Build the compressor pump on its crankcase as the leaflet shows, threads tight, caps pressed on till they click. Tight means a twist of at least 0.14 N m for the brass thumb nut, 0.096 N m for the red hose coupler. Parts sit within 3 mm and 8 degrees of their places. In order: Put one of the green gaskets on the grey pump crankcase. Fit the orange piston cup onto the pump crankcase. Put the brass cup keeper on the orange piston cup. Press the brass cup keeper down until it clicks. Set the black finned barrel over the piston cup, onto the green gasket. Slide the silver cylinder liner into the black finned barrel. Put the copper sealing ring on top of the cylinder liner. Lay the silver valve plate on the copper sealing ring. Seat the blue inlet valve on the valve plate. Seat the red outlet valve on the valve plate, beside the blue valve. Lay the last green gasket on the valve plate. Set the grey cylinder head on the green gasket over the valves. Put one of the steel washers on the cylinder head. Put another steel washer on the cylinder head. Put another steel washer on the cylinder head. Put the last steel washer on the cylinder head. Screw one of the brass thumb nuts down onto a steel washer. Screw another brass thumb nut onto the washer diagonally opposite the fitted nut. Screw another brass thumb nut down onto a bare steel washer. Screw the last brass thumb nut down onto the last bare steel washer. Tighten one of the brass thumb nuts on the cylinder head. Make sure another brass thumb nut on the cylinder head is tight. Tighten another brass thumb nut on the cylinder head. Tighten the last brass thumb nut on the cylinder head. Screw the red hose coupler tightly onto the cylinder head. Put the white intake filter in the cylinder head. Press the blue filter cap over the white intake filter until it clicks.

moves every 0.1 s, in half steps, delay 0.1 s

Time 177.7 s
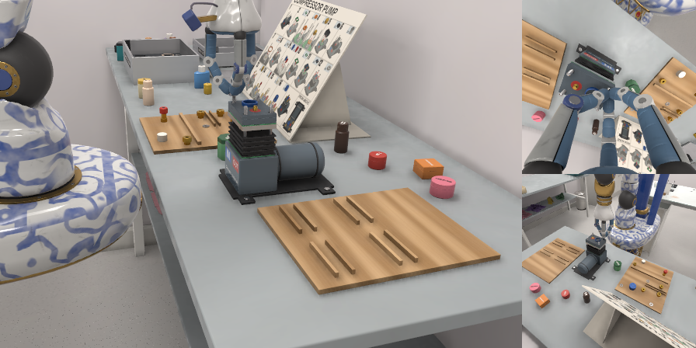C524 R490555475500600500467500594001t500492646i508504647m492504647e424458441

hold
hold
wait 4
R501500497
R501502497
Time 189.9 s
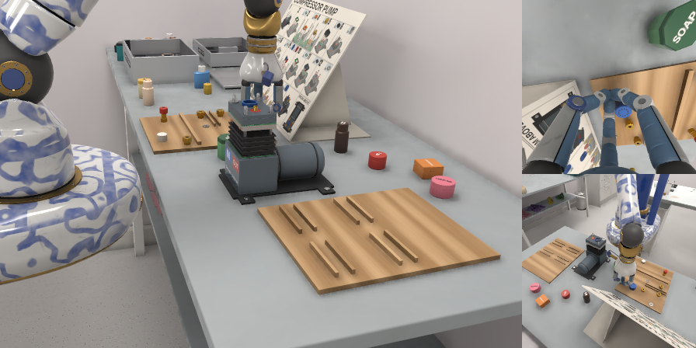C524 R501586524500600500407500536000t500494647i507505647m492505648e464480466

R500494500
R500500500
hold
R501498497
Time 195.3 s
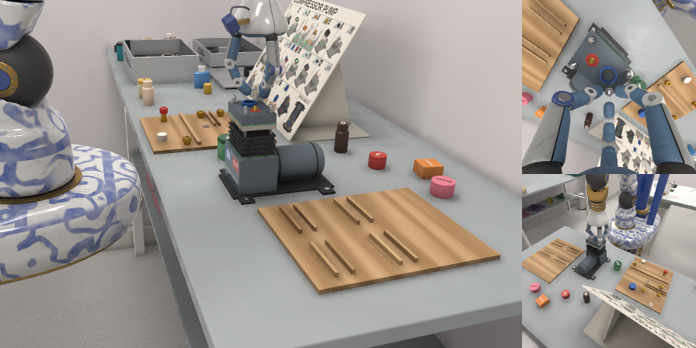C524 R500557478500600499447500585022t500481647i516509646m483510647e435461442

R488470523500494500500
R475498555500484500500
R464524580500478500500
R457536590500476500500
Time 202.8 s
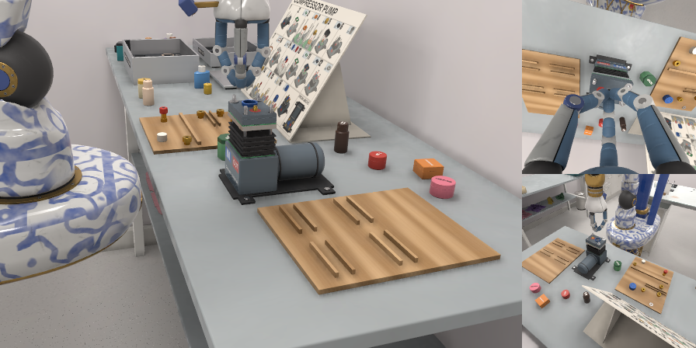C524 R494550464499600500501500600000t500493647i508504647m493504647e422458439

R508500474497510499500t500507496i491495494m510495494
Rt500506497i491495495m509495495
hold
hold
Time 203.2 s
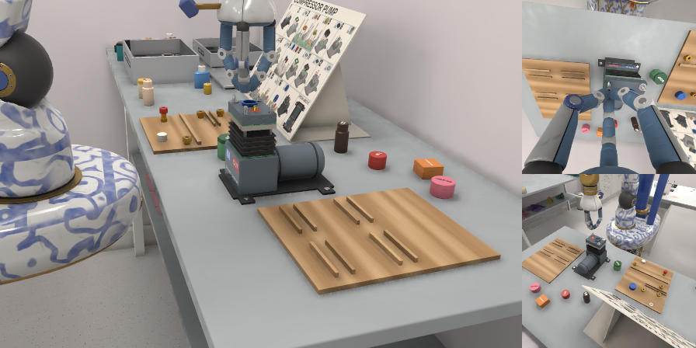C524 R496550459500600499508501600000t500493647i508504647m493504647e422458438

R500502500
R500506500
R500510500
R500512500
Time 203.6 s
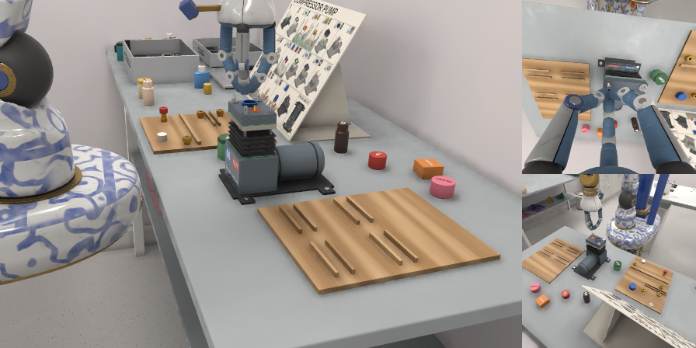C524 R496551459500600499508501600000t500493647i508504647m493504647e423458439

R502512499
R502510499
R500510500
R500510500
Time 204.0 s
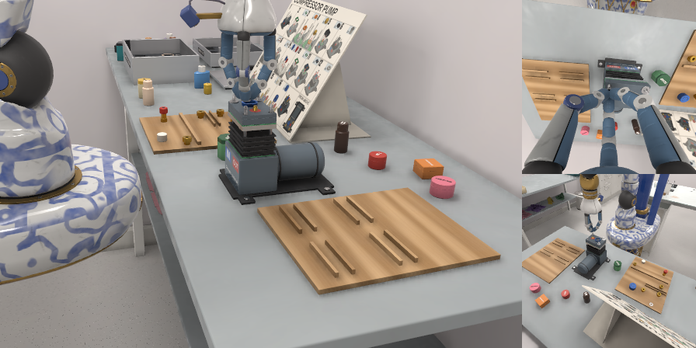C524 R496553459500600499508501600000t500493647i508504647m493504647e424458439

R500510500
R500508500
R500508500
R500508500
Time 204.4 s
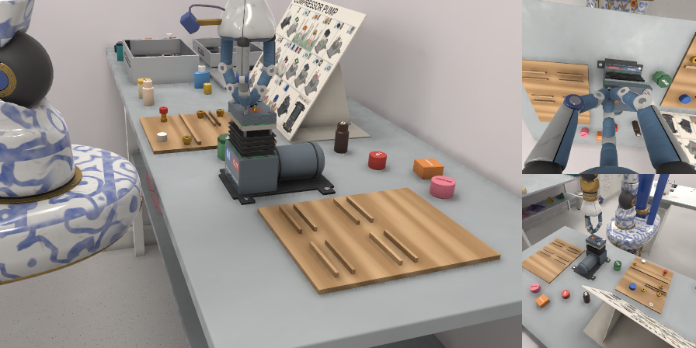C524 R496555459500600499508501600000t500493647i508504647m493504647e425458439

R500508500
hold
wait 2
Rt500505497i493496495m508496495
Rt500498498i499500497m501500497
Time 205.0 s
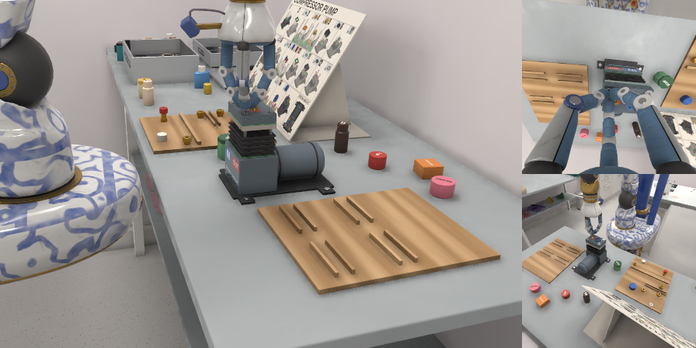C524 R496557459500600499508501600000t500493647i507504647m492504647e425459439

Rt500491500i506504499m494504499
Rt500489500i509505500m491505499
Ri509505501m491506501
Rm494503501
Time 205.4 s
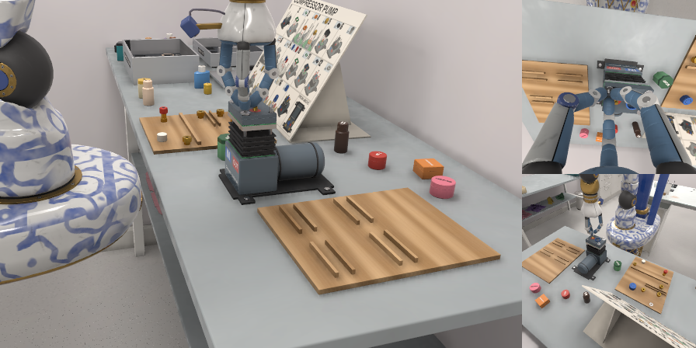C524 R496557459500600499508501600011t500486646i511507646m489506646e425459439

hold
hold
hold
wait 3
R500488500
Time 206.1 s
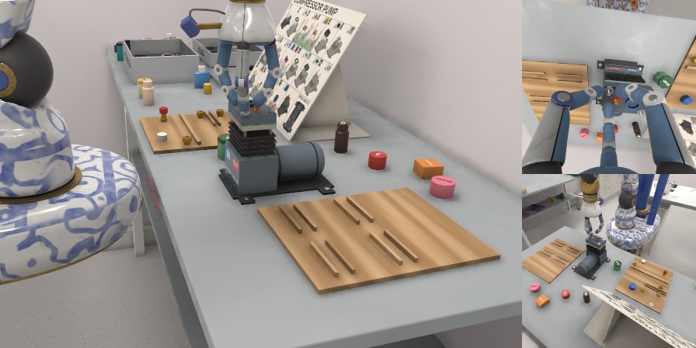C524 R496557459500600499508501600022t500481646i517510646m483509647e425459439

R499468503
R497462523500494500500
R499474560500484500500
R499492589500476500500
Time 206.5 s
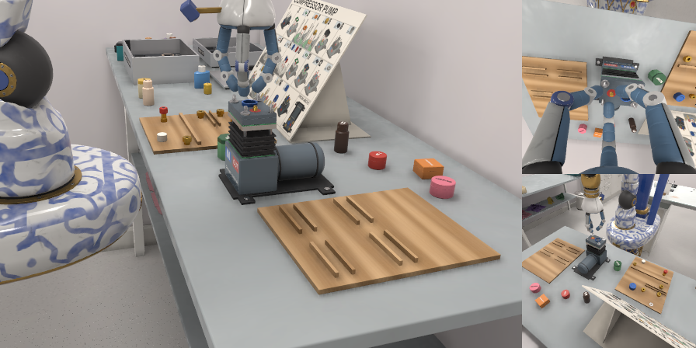C524 R496550463500600499504501600022t500481646i517510646m483509647e423458439

R496510598501474502500
R497524600503474501500
R497532600502474499500
R497534600502474499500
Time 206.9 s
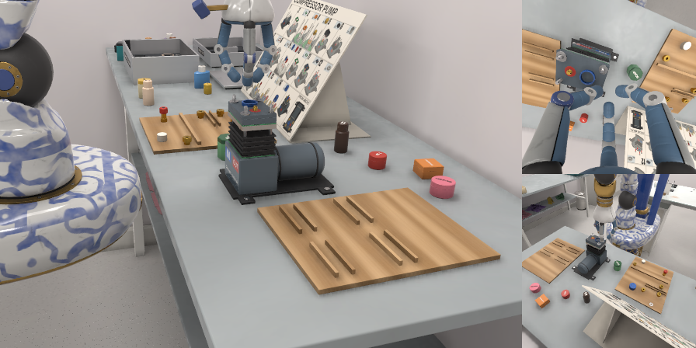C524 R495553485499600499485501599022t500481646i517510646m483509647e431460443

R496536598502474499500
R496536598502472499500
R497536600502474499500
R497538600502474499500
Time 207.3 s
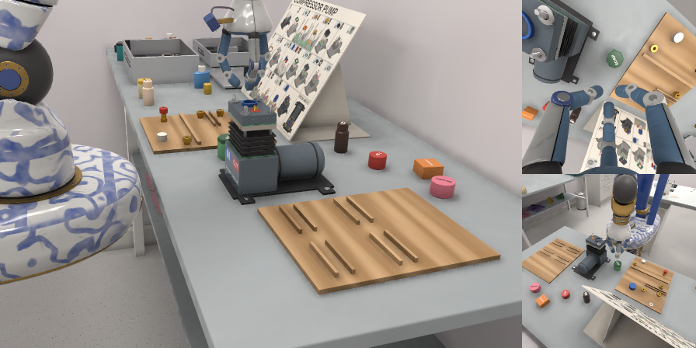C524 R494561507500600499464501593022t500481646i517510646m483509647e442464451

R498538597502474499500
R498536597502474499500
R498536597502474499500
R496536598502474499500
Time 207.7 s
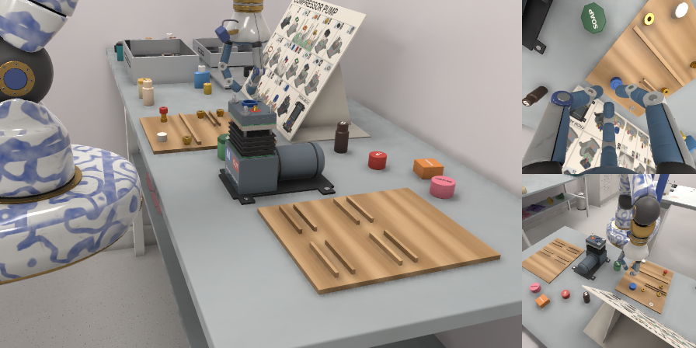C524 R493569529500600499447501585022t500481646i517510646m483509647e454472463

R496536598502472499500
R497536596502474499500
R499534590502476499500
R499528575502480499500
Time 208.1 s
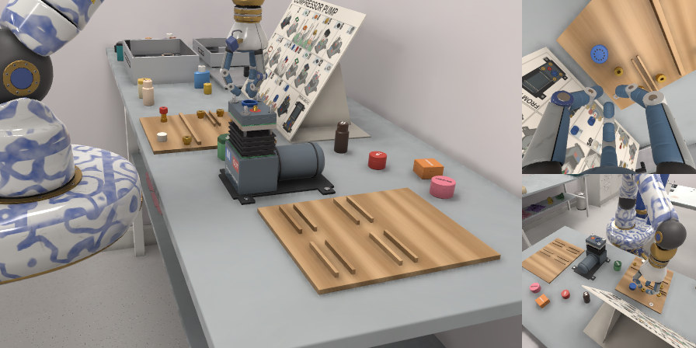C524 R492577550499600499431500572022t500481646i517510646m483509647e461485478

R500520553502486499500
R501512530504492498500
R501504513
R501500502502498499500
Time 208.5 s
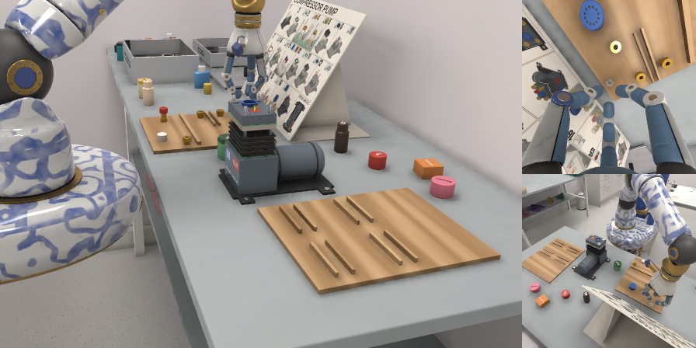C524 R491581561500600500424500565022t500481646i517510646m483509647e463495488

hold
hold
R499514503
R499530503
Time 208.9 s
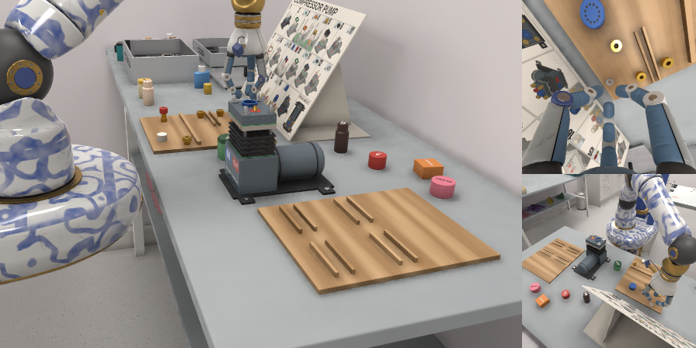C524 R492581561500600500424500565022t500481646i517510646m483509647e463495488

R498538501
R497540499
R500536500
R501530502
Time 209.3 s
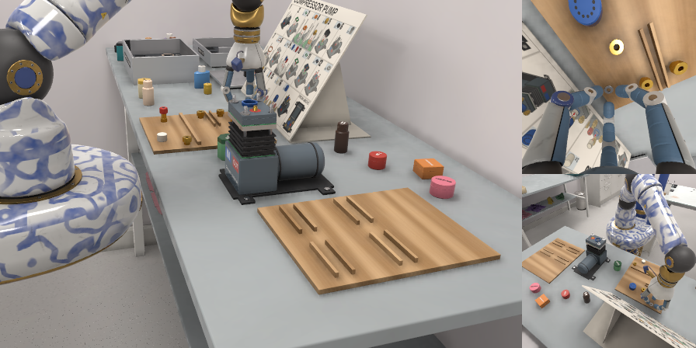C524 R491589561500600500424500565022t500481646i517510646m483509647e464498489

R500518500
hold
Rm500501500
Ri499500501
Rt500502501i498499501m502499501
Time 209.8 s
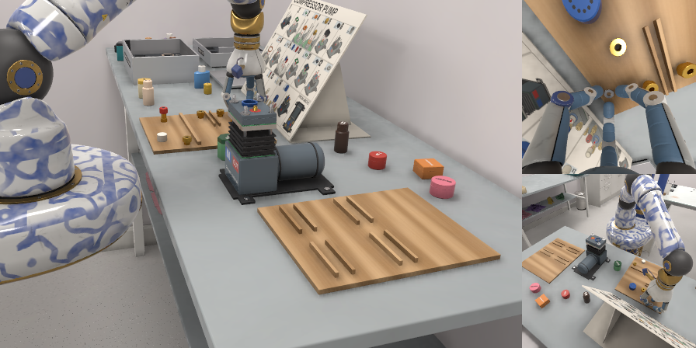C524 R491593561500600501424500565022t500481646i517510646m483509646e464499490

R500502500t500504500i497498500m504498500
Rt500504500i496498500
Rt500505500i495497500m506497500
R499502498t500504500
Rt500504500i495498500m506497499
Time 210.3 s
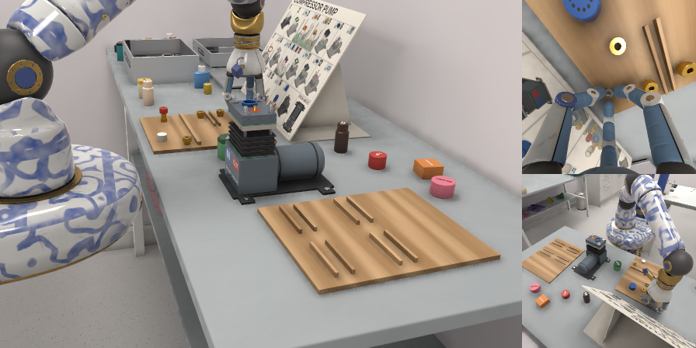C524 R491593561500600501424499565017t500485646i515508647m485508647e464499490

Rt500505500i495497500m507496499
R500502496t500505500i495497500m507496499
Rt500505500i495497500m506497499
Rt500505500i495497499m506497499
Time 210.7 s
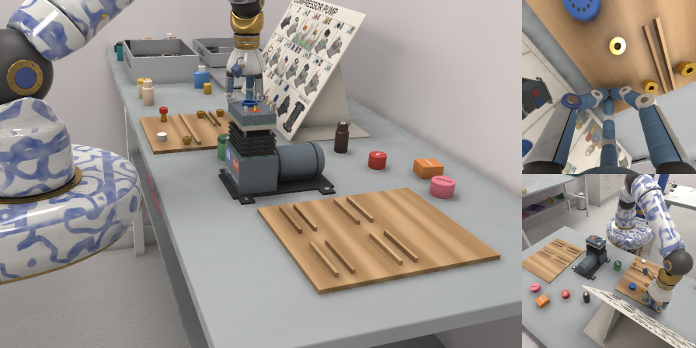C524 R491593561500600501424499565005t500491647i509505647m489506648e464499490

Rt500501499i497497498m504498498
Rt500505497i492495495m508496496
Rt500508495i489493493m512493493
Rt500509495i488493492m513493492
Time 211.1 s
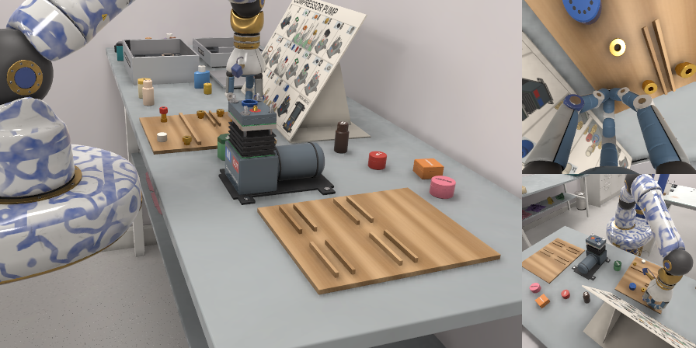C524 R491592561500600501424499565001t500493647i507505647m492504647e464499490

hold
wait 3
R500494500
R500486500
R500478500
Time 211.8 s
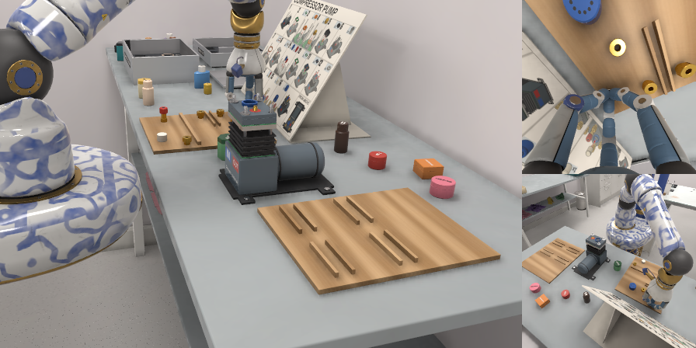C524 R491592561500600501424500565000t500493647i507504647m492504647e464499490

R499472498
R500468500
R500468500
R500480500
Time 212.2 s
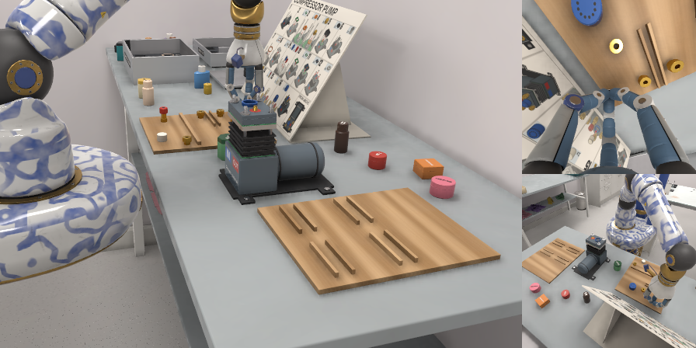C524 R491586561500600501424500565000t500493647i507504647m492504647e463497489

hold
hold
hold
R503492477498506501500
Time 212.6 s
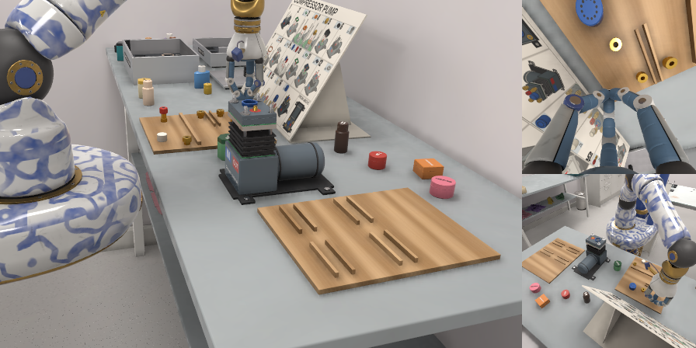C524 R491584561500600500424500565000t500493647i507504647m492504647e463496488

R505482454498514501500
R510468430500520500500
R511462414500524500500
R513460404500528500500
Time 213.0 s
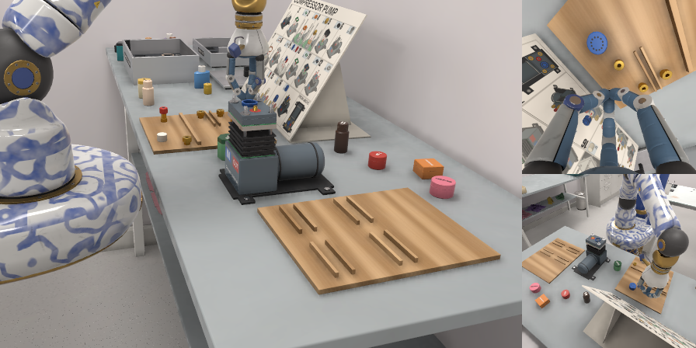C524 R493579550500600500432500573000t500493647i507504647m492504647e462489482

R514458399498530501500
R514456399498530501500
R514456399498528501500
R514458399498528501500
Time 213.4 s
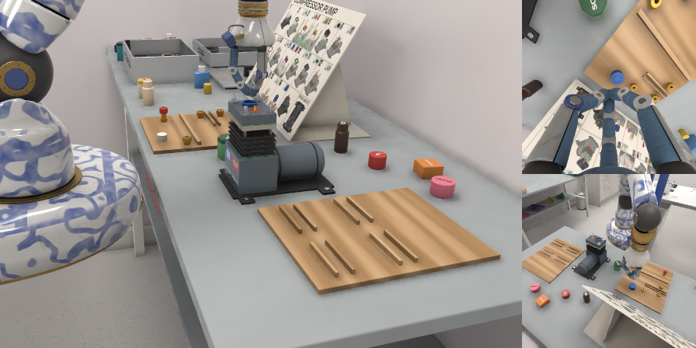C524 R496570528500600500450500587000t500493647i507504647m492504647e457475466

R513458398498530501500
R513456398498530501500
R514456399498530501500
R515458399496530502500
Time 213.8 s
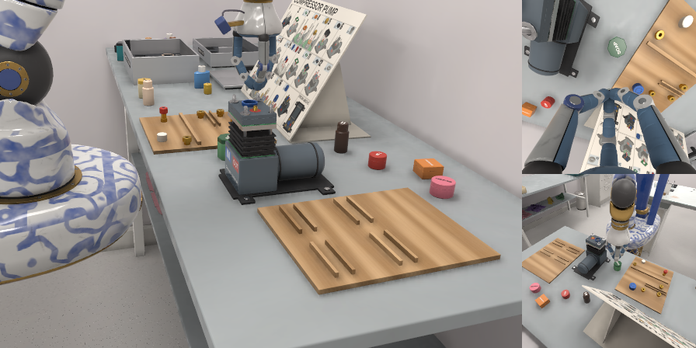C524 R499560505501600500471500596000t500493647i507504647m492504647e447466453

R515458399498528501500
R513460398498528501500
R513462398498530501500
R514474401498528501500
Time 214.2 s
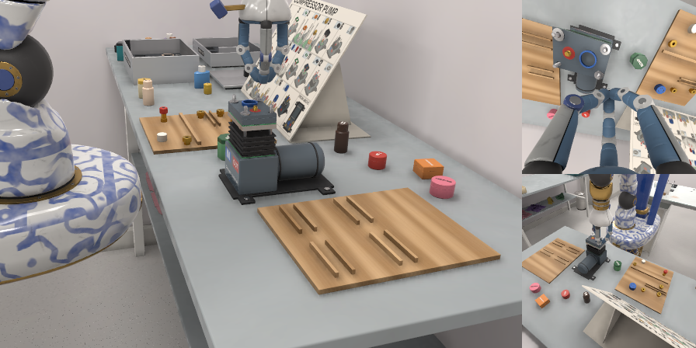C524 R502552483500600500493500600000t500493647i507504647m492504647e437461444

R513486408498526501500
R508494426498522501500
R505498449498516501500
R504500476
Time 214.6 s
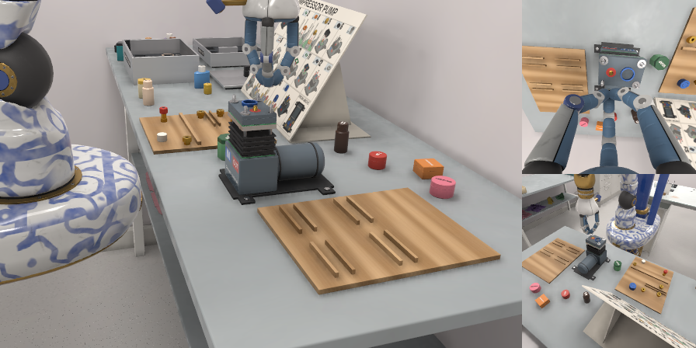C524 R505549464500600499512501599000t500493647i507504647m492504647e432460440

R503500492
hold
hold
hold
R501504502
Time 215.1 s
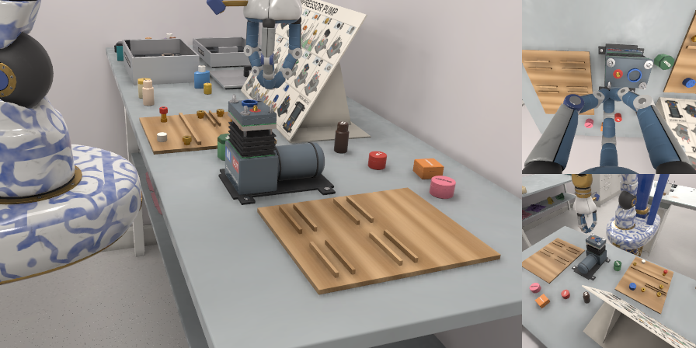C524 R505549462500600499513501599000t500493647i507504647m492504647e432460440

R501508502
R500510500
R500512500
R500512500
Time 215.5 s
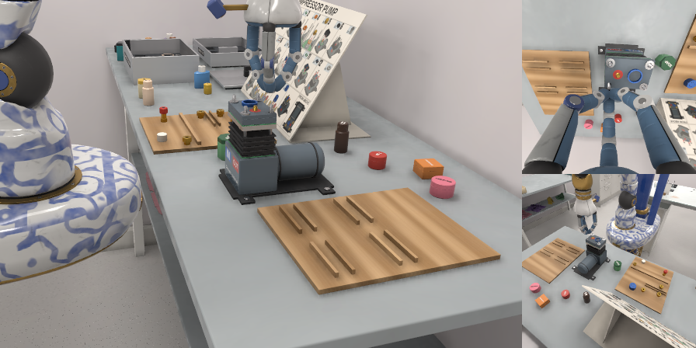C524 R505551463500600499513501599000t500493647i507504647m492504647e433460440

R501510502
R500508500
R500510500
R500510500
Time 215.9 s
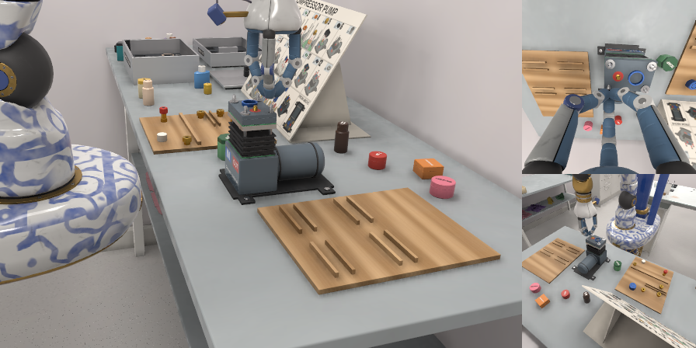C524 R506553463500600499513501599000t500493647i507504647m492504647e434460440

R500508500
R500508500
R500508500
R500508500
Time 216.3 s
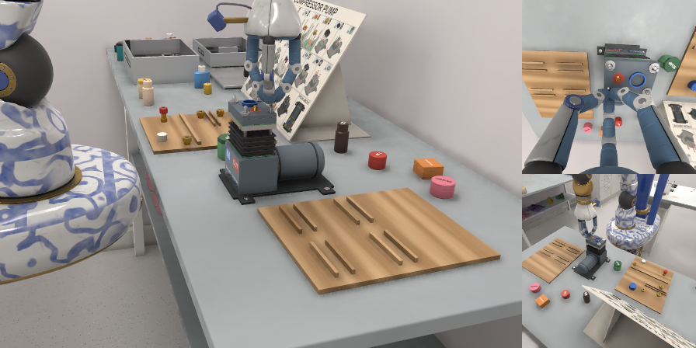C524 R506555463500600499513501599000t500493647i507504647m492504647e434460440

R500508500
R500500500
hold
hold
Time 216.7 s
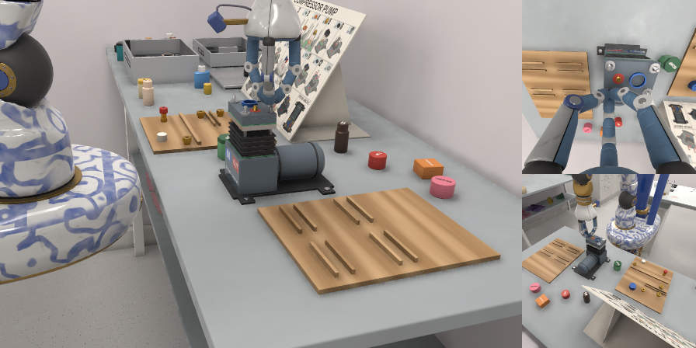C524 R506555463500600499513501599000t500493647i507504647m492504647e435460440

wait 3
Rt500507496i490494494m510494494
Rt500506497i491495495m509495495
R499502498502500499500
hold
R502502499t500507496i490494494m510494494
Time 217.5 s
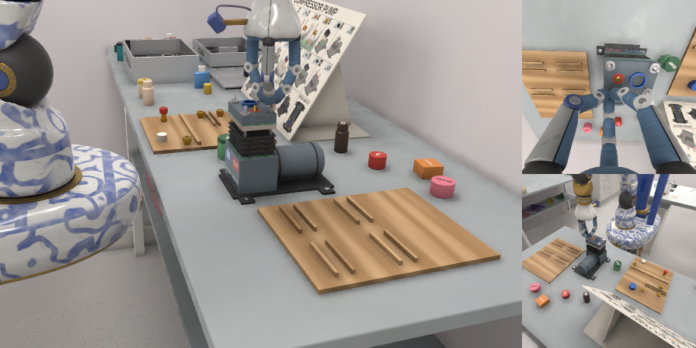C524 R506555463500600499513501599001t500493646i507504647m492504647e434460440

R503502501t500508496i489493493m511494493
Rt500509495i487493492m512493492
R501502502
R499502503
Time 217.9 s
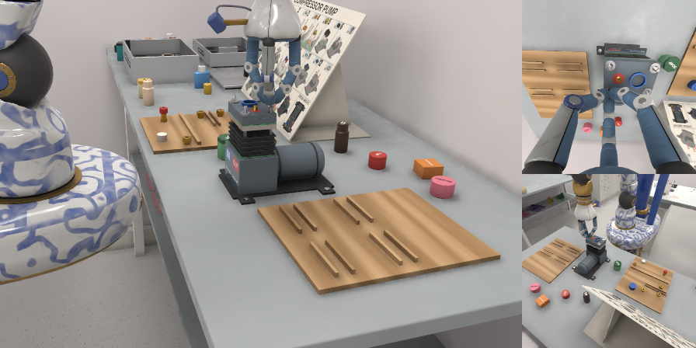C524 R506555463500600499513501599001t500493646i508504647m492504647e434460440

hold
R497502499
hold
R499502498
